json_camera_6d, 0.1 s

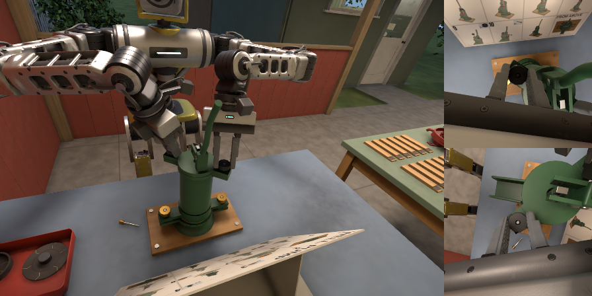R -120 -1 524, 16 61 78, 71 48 -52, 27. L 6 33 500, -8 97 23, -99 -7 -8, 27. Base. Camera 570, 11 -80 -58
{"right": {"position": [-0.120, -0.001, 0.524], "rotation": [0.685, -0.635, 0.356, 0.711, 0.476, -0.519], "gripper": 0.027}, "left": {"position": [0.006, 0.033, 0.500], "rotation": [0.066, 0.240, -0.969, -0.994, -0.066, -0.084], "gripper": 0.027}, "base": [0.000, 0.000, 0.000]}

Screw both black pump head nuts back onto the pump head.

{"right": {"position": [-0.121, 0.000, 0.525], "rotation": [0.901, -0.420, 0.110, 0.359, 0.578, -0.733], "gripper": 0.000}, "left": {"position": [0.006, 0.033, 0.500], "rotation": [-0.318, 0.174, -0.932, -0.916, -0.309, 0.255], "gripper": 0.000}, "base": [0.000, 0.000, 0.000]}
